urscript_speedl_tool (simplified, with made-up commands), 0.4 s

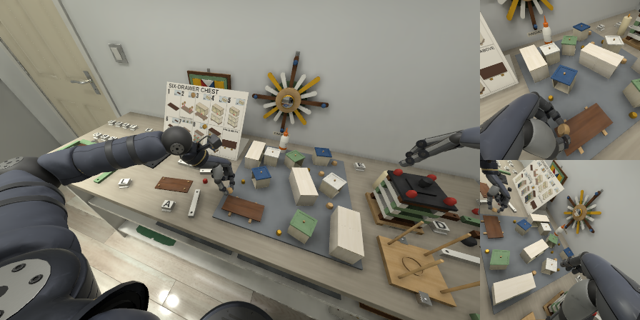R 357 217 184, 0 100 0, -28 0 96, 96, tips 15 -12 123, 21 106 124, 4 106 125, -13 107 122, -28 104 102. L -37 417 327, 29 85 -44, -49 -26 -83, 8, tips 15 -31 124, 15 -63 125, 7 -45 62, -10 -43 56, -22 -42 51. Base. Head 19 42. Camera 498, 0 66 75, 100 0 0

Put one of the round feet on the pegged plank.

right: speedl(in_tool([0.000, 0.000, 0.000, 0.00, 0.00, 0.00]), a=5)
right: rq_move(0)
right: set_thumb([0.000, 0.000, 0.000])
right: set_index([0.000, 0.000, 0.000])
right: set_middle([0.000, 0.000, 0.000])
right: set_ring([0.000, 0.000, 0.000])
right: set_little([0.000, 0.000, 0.000])
left: speedl(in_tool([-0.160, 0.038, -0.071, 0.22, -0.25, 0.17]), a=5)
left: rq_move(255)
left: set_thumb([0.000, 0.000, 0.000])
left: set_index([0.000, 0.000, 0.000])
left: set_middle([0.000, 0.000, 0.000])
left: set_ring([0.000, 0.000, 0.000])
left: set_little([0.000, 0.000, 0.000])
set_base([0.000, 0.000, 0.000])
set_head([0.00, 0.00])
